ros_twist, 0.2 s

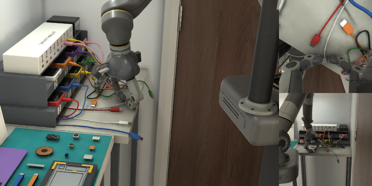R 282 420 857, 14 -14 -98, 90 44 7, 15, tips 0 -20 157, 30 125 156, 0 18 160, -30 119 162. Base. Camera -944 607 1415, 90 -17 -39, -17 -99 4

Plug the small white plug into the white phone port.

twist: {linear: {x: 0.000, y: 0.000, z: 0.000}, angular: {x: 0.00, y: 0.00, z: 0.00}}
gripper: {position: 0.014}
thumb: {thumb_x: 0.000, thumb_y: 0.000, thumb_z: 0.000}
index: {index_x: 0.000, index_y: 0.000, index_z: 0.000}
middle: {middle_x: 0.000, middle_y: 0.000, middle_z: 0.000}
ring: {ring_x: 0.000, ring_y: 0.000, ring_z: 0.000}
cmd_vel: {linear: {x: 0.000, y: 0.000}, angular: {z: 0.00}}
